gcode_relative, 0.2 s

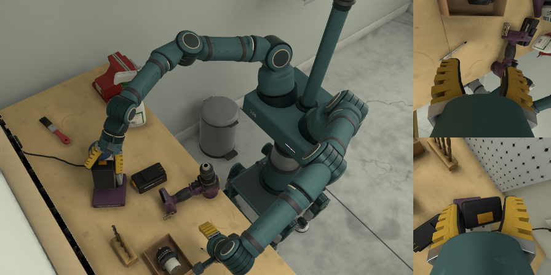R 825 -128 199, 59 24 -77, 76 -49 43, 64. L 685 238 127, -9 -60 -79, -10 -79 61, 65. Camera 998 564 1234, -39 -46 -80, -79 61 3

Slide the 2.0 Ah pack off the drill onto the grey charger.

T1 G91 G1 X6.3 Y-4.1 Z-15.9 A2.3 B3.3 C-0.8 S54.7
T2 G91 G1 X0.0 Y0.0 Z0.0 A0.0 B0.0 C0.0 S63.4
